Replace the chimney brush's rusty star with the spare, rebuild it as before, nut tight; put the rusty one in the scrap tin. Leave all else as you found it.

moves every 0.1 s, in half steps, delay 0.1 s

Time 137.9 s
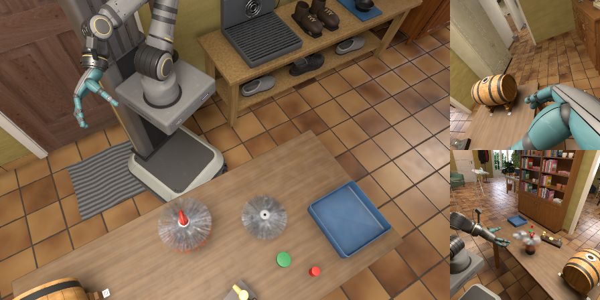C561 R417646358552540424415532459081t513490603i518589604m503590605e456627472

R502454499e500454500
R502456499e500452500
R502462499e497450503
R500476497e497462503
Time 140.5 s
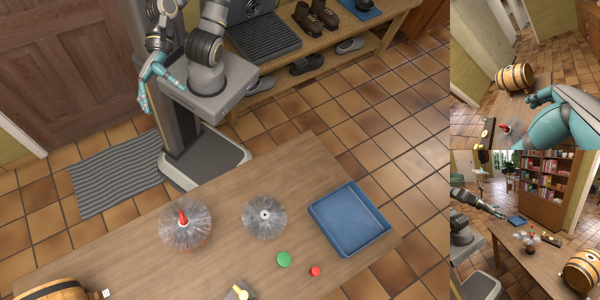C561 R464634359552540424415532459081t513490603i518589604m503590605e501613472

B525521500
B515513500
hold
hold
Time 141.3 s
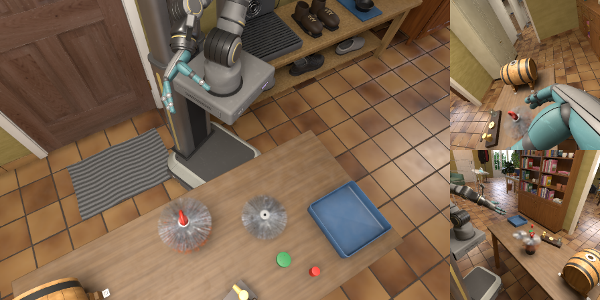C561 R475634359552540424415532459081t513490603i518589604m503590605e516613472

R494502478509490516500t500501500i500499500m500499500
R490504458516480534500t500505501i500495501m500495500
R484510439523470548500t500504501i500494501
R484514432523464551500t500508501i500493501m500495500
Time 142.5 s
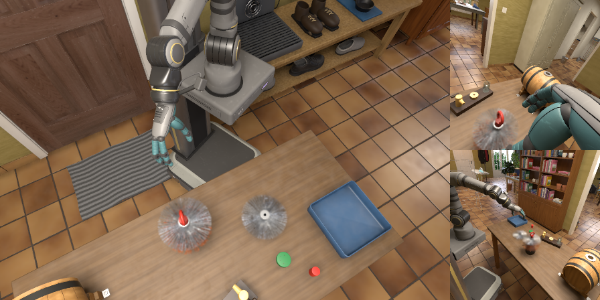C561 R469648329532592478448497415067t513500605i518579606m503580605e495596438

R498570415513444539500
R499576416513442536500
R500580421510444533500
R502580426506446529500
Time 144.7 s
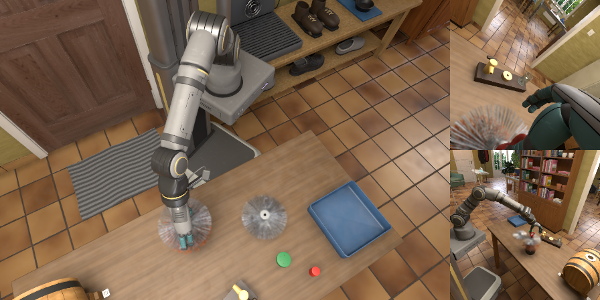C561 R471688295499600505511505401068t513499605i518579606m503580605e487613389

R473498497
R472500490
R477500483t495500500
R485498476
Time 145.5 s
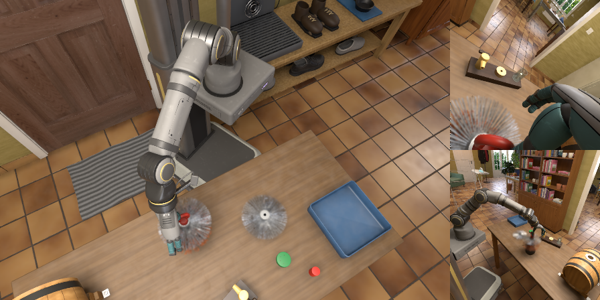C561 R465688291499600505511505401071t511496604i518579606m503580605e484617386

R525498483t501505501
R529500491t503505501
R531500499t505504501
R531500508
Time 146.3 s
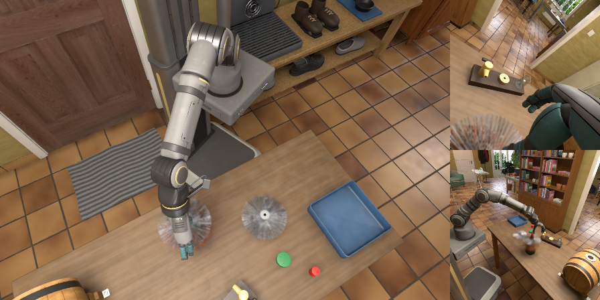C561 R472688290499600505511505401062t512505605i518579606m503580605e487617386

R495500528t502494499
R487500525t500494499
R479498518t498494499
R474498512t496494499
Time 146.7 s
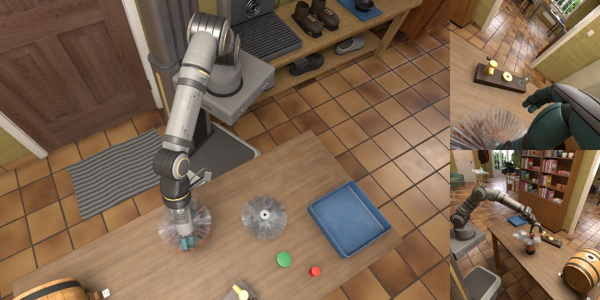C561 R472688295499600505511505401065t518502605i518579606m503580605e487613389

R471500504t495495499
R472500495t494496500
R477500486t494498500
R481500482t494500500
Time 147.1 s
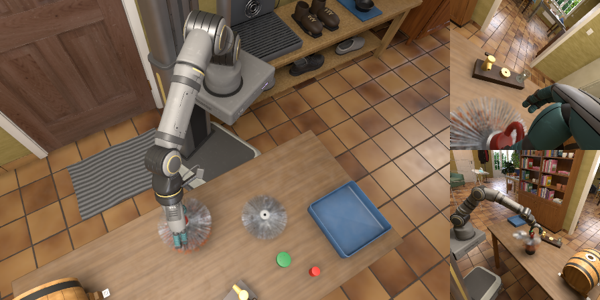C561 R467688296499600505510505401071t516496604i518579606m503580605e485613389

R490498485t495503500
Rt496504500
Rt497506501
R502500499t498506501
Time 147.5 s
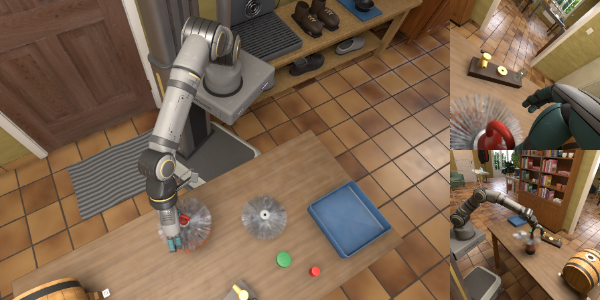C561 R465688294499600505510505401073t511494604i518579606m503580605e484616387

Rt499506501
Rt500506501
Rt501506501
Rt502506501
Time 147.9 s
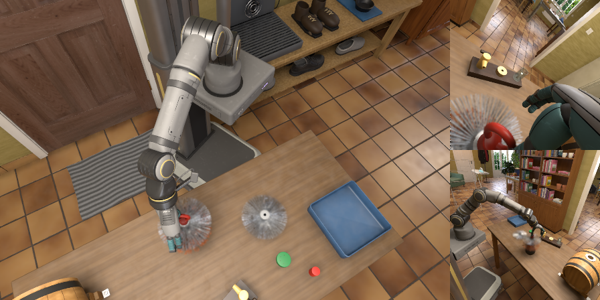C561 R465688294499600505511505401070t510497604i518579606m503580605e484616387

hold
Rt503505501
hold
R502500496t503505500
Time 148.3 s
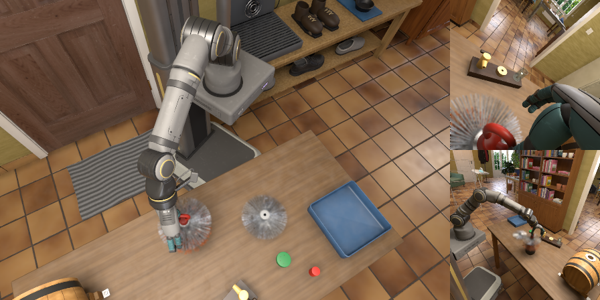C561 R465688294499600505511505401068t511499604i518579606m503580605e484616387

R502500487
R504498478t503505500
R510498472
R516498473t503504501
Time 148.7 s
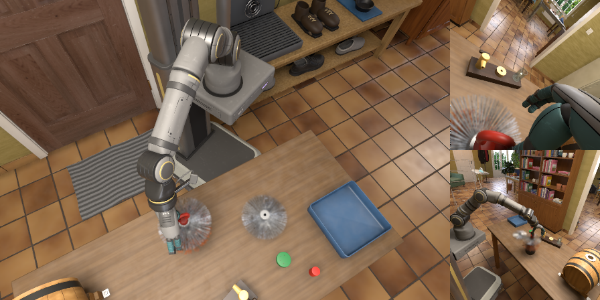C561 R464688292499600505511505401067t512500604i518579606m503580605e484617386

R521500479t502503501
R528500486
R533500495t503502501
R532500504
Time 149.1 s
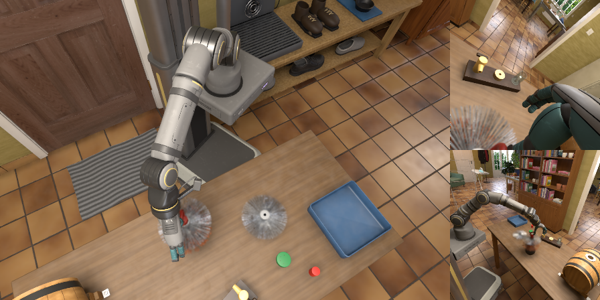C561 R467688288499600505511505401065t512501605i518579606m503580605e485619384

R529500515t504499500
R524500522t503497500
R515500527t503496499
R505500530t502495499
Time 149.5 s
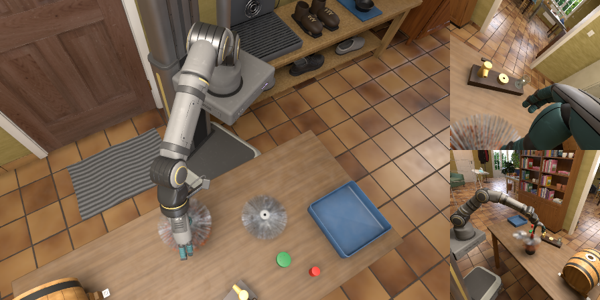C561 R472687290499600505511505401063t513504605i518579606m503580605e487617386

R494500529t501494499
R485500526t499494499
R477500520t499493499
R474498512t497494499
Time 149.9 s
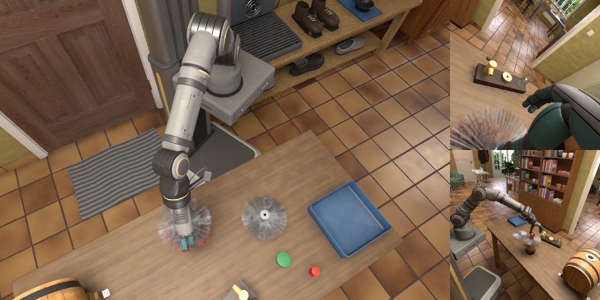C561 R472688295499600505511505401065t517502605i518579606m503580605e487613389

R470498502t496495499
R472498492t495496499
R477500483t495498500
R482500476t494501500
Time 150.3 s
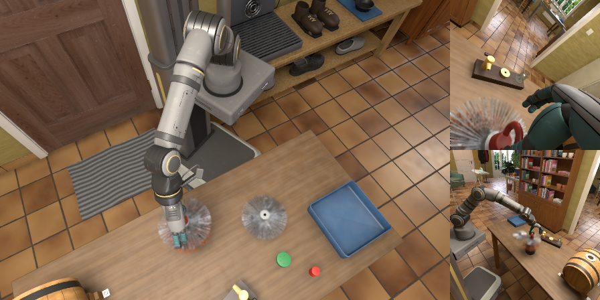C561 R467687296499600505510505401071t516495604i518579606m503580605e485613389

R492498472
R501498470t495505501
R512500471t497506501
R517500474t499507501
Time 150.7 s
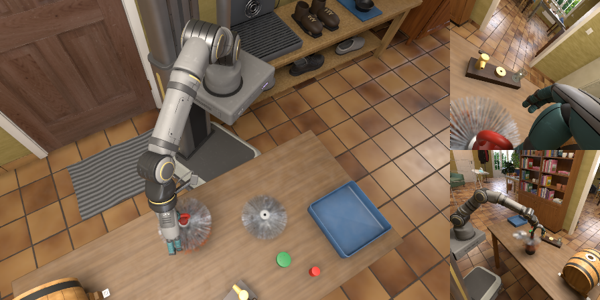C561 R465687292499600505511505401073t510493603i518579606m503580605e484617386

R525500483t502507501
R532500491t504507501
R534500500t505506501
R532500509t506504501
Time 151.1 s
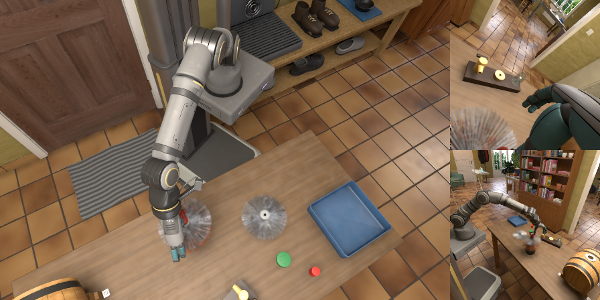C561 R468687288499600505511505401068t508499604i518579606m503580605e485619384

R527500519t506502501
R519500525t507499501
R511502531t506497500
R501500531t504495500
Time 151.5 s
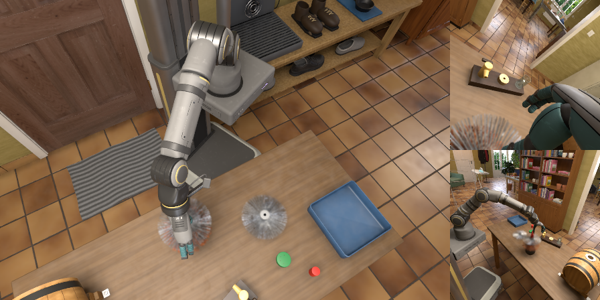C561 R472687290499600505511505401062t512505605i518579606m503580605e487616386

R490500528t502494499
R483500523t500494499
R475500514t498493499
R472500508t496494499
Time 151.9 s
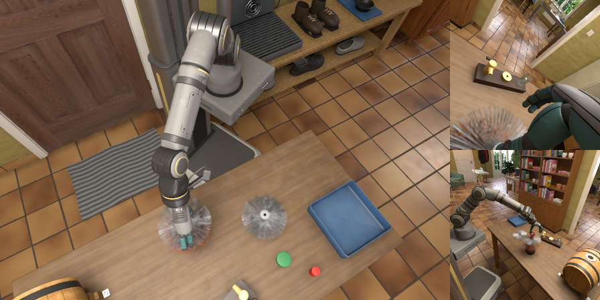C561 R471687295499600505511505401065t518502605i518579606m503580605e487613389

R470498496t495495499
R472498490t494497499
R477498480t493499499
R486500475t493501500
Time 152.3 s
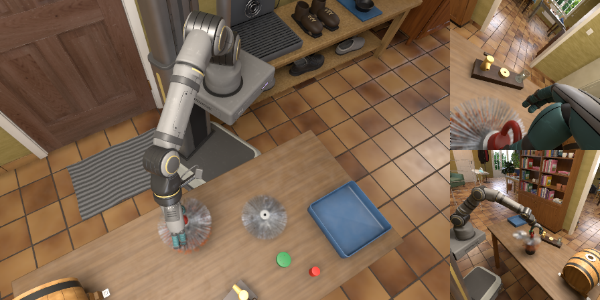C561 R467687295499600505510505401071t517496604i518579606m503580605e485614389

R496500471t494502500
R506500471t496503500
R516500473t498505501
R523498478t500505501
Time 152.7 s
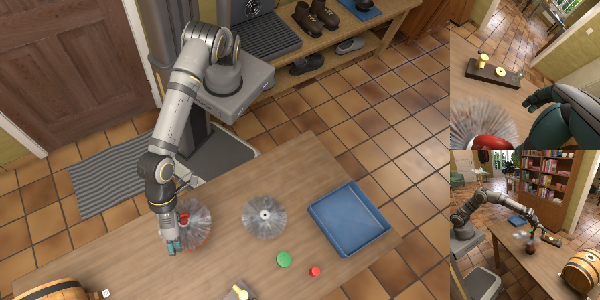C561 R465687291499600505510505401072t510495603i518579606m503580605e484617386

R528498486t502505501
R533500495t504506501
R532500507t505505501
R530500513t506504501
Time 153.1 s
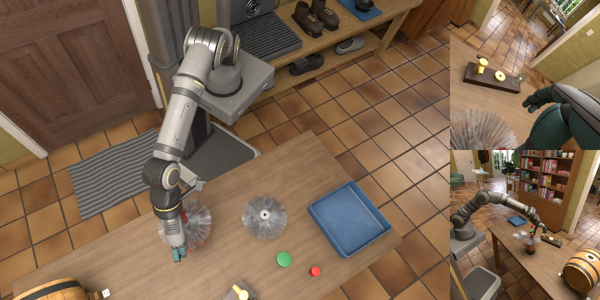C561 R469687288499600505511505401068t507499604i518579606m503580605e485619384

R524502522t507501501
R516502528
R503502531t505496500
R495500531t503495500
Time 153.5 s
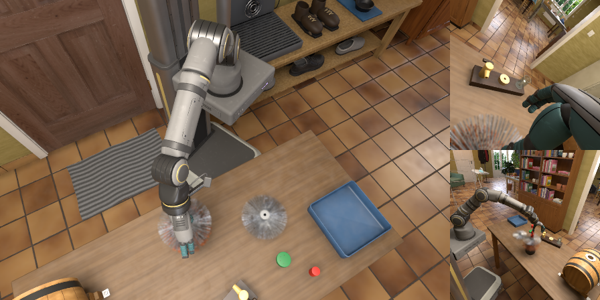C561 R473687291499600505511505401062t513505605i518579606m503580605e487616387

R485500526t501494499
R477498520t500494499
R472498511t497494499
R470498502t496494499
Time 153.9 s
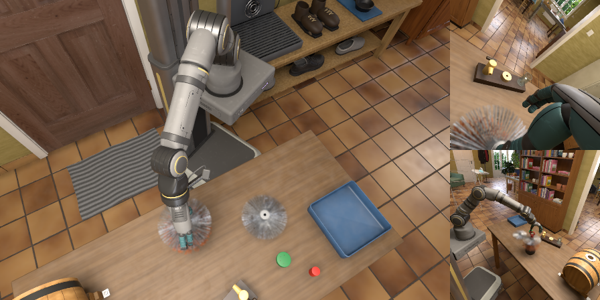C561 R471687296499600505511505401065t518501605i518579606m503580605e487613390

R472500492t495496499
R476500484t495498499
R485500486t498502500
hold
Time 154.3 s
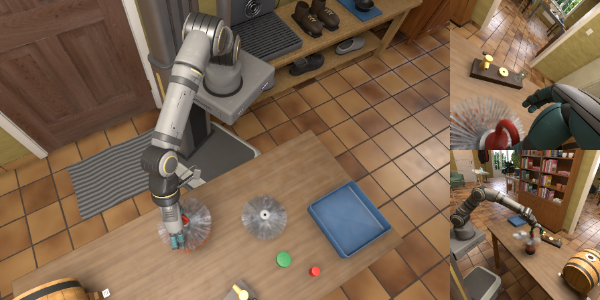C561 R466687295499600505511505401071t514496604i518579606m503580605e484614389

hold
hold
hold
hold
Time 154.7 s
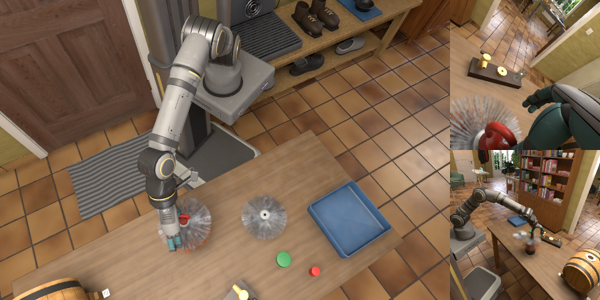C561 R465687294499600505511505401069t513498604i518579606m503580605e484615388

R503498497
hold
hold
hold
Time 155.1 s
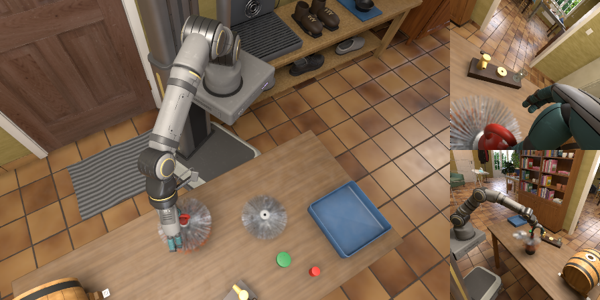C561 R465687294499600505511505401069t513498604i518579606m503580605e484615388

R503502513t500504500i500499500m500498500
R507506526t500510500i500493500m500492500
R514512541494500500500t500514500i500489500m500488500
R521518545490500498500t500513500i500489500m500488500
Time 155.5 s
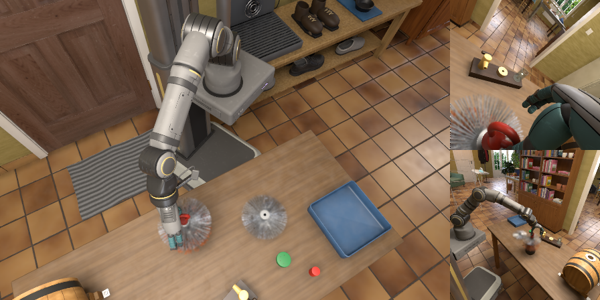C561 R465687296499600505511505401063t513502604i518577606m504577605e484614389

R519520534492500499500t500505500i500490500m500493500
R510516518t500503500i500496500m500495500
Rt500503500i500496500m500496500
hold
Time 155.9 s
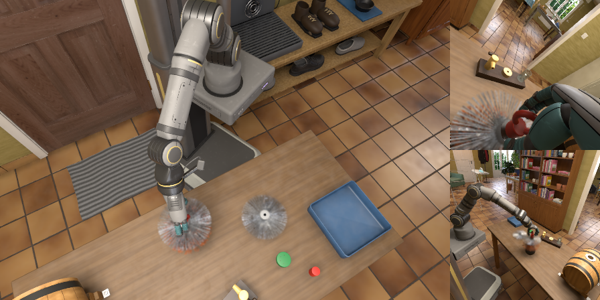C561 R468690302500600500511500401040t513512604i518565606m504566605e484609395

R502500499t500509499i500492498m500497499
Rt500501500i500499500m500499500
Ri500501500
Rt500500501i500499501m500498501
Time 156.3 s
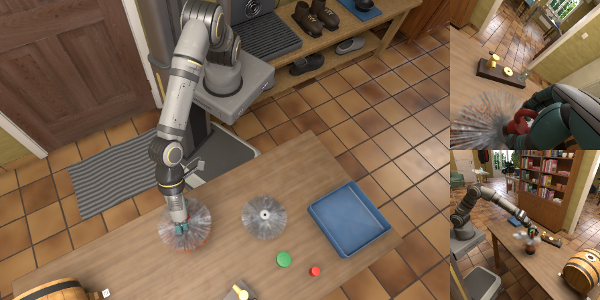C561 R468691302500600500511500401030t513518604i518560605m504562605e484609395

R500500500t500504500i500495500m500495500
R500502500m500495500
Rt500505500i500494500m500494500
Rt500504500i500495500m500495500
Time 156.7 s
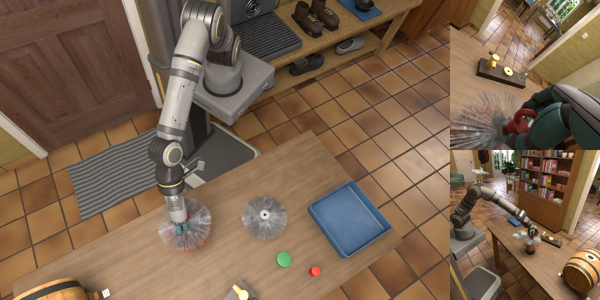C561 R468691302500600500511500401026t513520604i518557605m504558605e484609394

Rt500504500i500494500m500495500
Rt500499500m500494500
Rt500501500i500498500m500499500
Rt500507498i500496498m500499498
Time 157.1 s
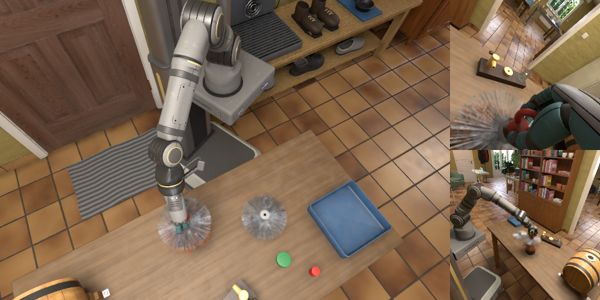C561 R468691302500600500511500401019t513521605i518553606m504553606e484610394

Rt501513497i500493497m500498498
Rt501515496i499491497m500496498
hold
R502496499m500495498
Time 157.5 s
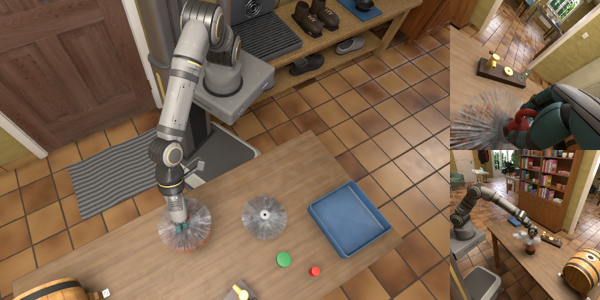C561 R468691302500600500511500401016t513523604i518552605m503553605e484610394

R502492499
R500488500i500491497
R500484500
R502484499
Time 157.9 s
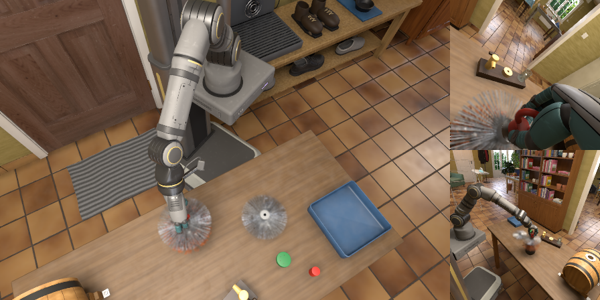C561 R468690302500600500511500401016t513524604i517552605m503553605e484609395

R502486499
R502488499
R500492500
hold
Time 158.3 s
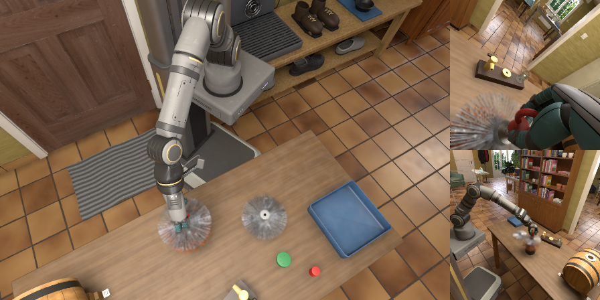C561 R468688302500600500511500401016t513523604i518552605m503553605e484609395

hold
hold
R508480501
R518466503499496498500
R544466505499494498500
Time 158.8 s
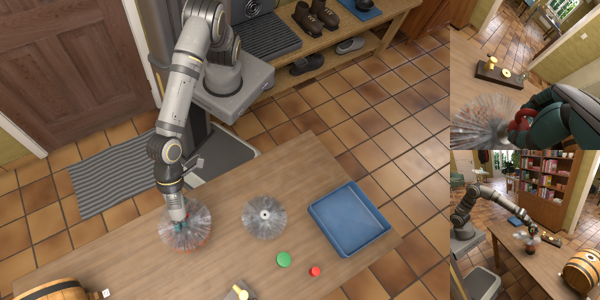C561 R468687302500600500511500401016t513523604i518552605m503553605e485608396

R570486508500490500500
R594516508500488500500
R603546509500488500500
R594576508
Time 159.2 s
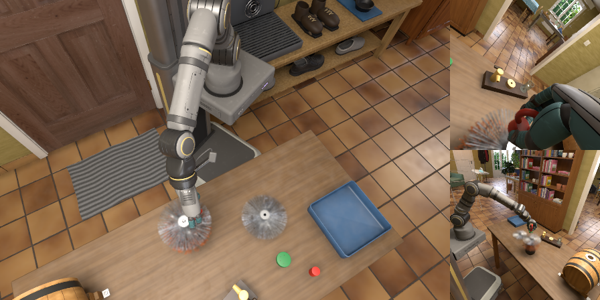C561 R479684303500600500516500401016t513524604i518552605m503553605e488606399

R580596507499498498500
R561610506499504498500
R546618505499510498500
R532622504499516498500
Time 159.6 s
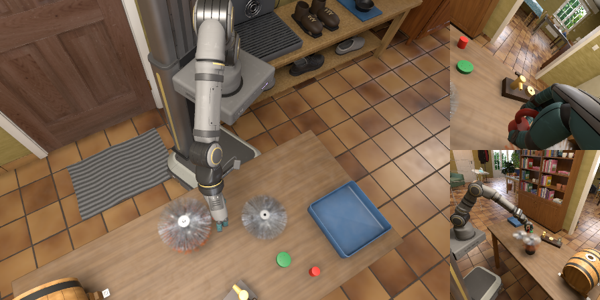C561 R494700304501600499518499402016t513524604i518552605m503553605e490609394

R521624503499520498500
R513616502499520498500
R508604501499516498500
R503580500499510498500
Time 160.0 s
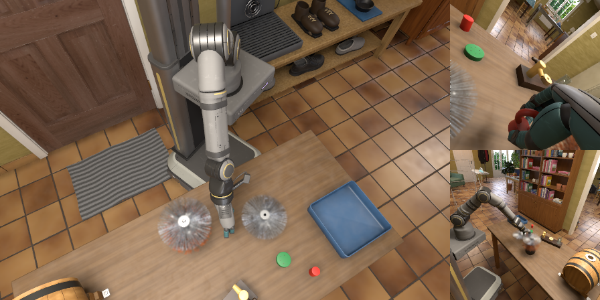C561 R499723305502600499507499400014t513525604i518549605m503553605e488618384

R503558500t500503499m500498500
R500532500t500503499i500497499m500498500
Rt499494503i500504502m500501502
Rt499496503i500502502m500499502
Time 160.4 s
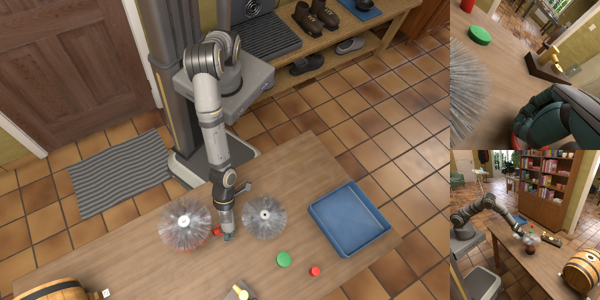C561 R500734305502600498503498400000t514535601i518544603m503547603e484626379

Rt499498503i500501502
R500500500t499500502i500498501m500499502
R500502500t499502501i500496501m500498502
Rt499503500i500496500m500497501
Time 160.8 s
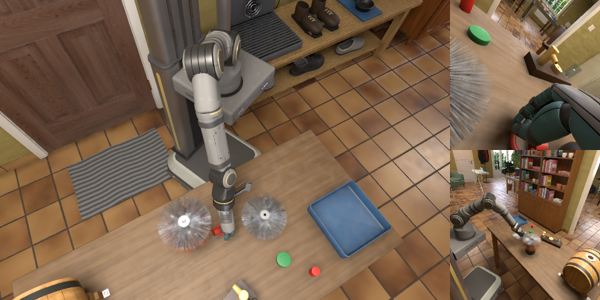C561 R499734305502600498503498400000t513534604i518546605m504545604e484626379

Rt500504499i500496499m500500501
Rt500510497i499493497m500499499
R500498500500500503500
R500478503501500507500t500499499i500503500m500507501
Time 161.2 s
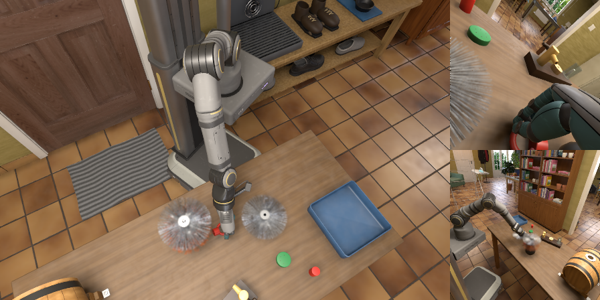C561 R500734305502600498503498400000t513536604i517543605m504542604e484626379

R502456506499498514500t500483501i501517501m500515501
R505440512496486530500t500475500i500522500m500524501
R504444517494472545500i500520499
R499458517491462553500i500511499
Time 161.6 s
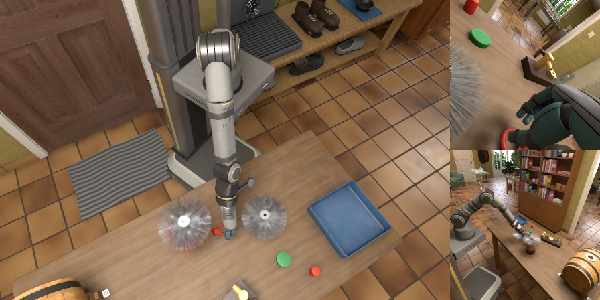C561 R499727306490599496508497400028t513519605i518560606m504560606e492621382

R492482515491460553500t500495500
R485508507492460552500
R487522501494464545500
R492518499495476528500
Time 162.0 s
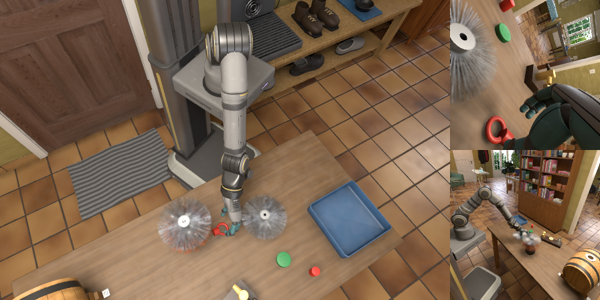C561 R497724308460590484533498406043t512511604i518567605m504567605e501617385

R497508500
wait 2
R502500499
hold
R500502497500504500500t500504500i500496500m500496500
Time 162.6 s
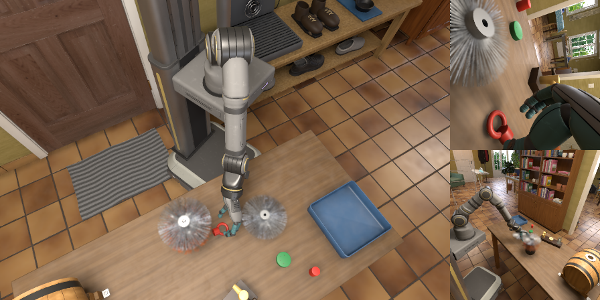C561 R496726308454587480541500409043t512511605i518567605m504567605e502618384

R498504494500516500500t501505500i500498500m500498500
R495506491501530502500t500502500i500499500m500499500
R495508491501538502500t500502500i500499500m500499500e567524498
R496508493500540500500t500507499i500495499m500497499e571528499
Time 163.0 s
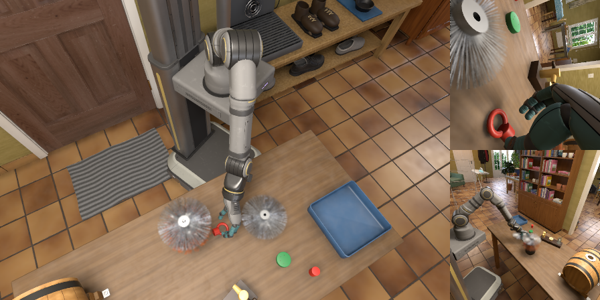C561 R495727307452587486529500404038t513515605i518565605m504565605e507620383

R495510494500540500500t500501500i500499500m500499500e567532500
R493512495498538501500t500499500e557532498
R492516497498536501500e532532491
R489524499500532500500e511528485
